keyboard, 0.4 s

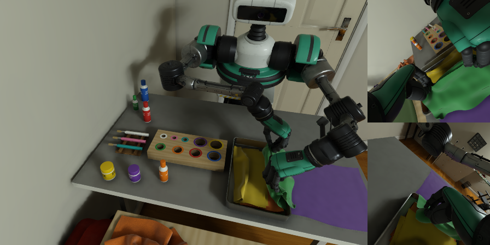R 314 547 582, 0 100 0, 98 0 -22, 0, tips 15 43 122, 21 56 125, 4 52 124, -12 50 122, -28 51 109. L 278 544 425, 1 100 1, 98 0 -22, 0, tips 12 -48 121, 20 -55 126, 4 -57 126, -13 -49 121, -28 -51 110. Base. Camera 630, 1 61 79, 100 -1 0

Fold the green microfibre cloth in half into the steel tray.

R> a27 f18 w7 L> a28 f18 w6
